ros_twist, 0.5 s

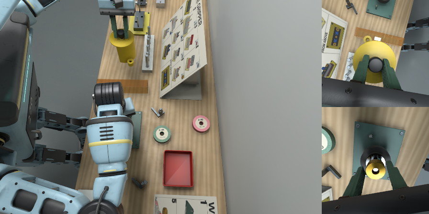R 400 -113 96, 0 0 -100, -99 -17 0, 45. L 450 159 254, -7 -34 -94, -98 20 0, 27. Camera 480 -383 777, 10 40 -91, 98 -18 3

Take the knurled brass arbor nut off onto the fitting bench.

right_twist: {linear: {x: -0.001, y: -0.001, z: 0.000}, angular: {x: 0.00, y: 0.00, z: 0.77}}
right_gripper: {position: 0.000}
left_twist: {linear: {x: 0.000, y: 0.000, z: 0.000}, angular: {x: 0.00, y: 0.00, z: 0.00}}
left_gripper: {position: 0.000}
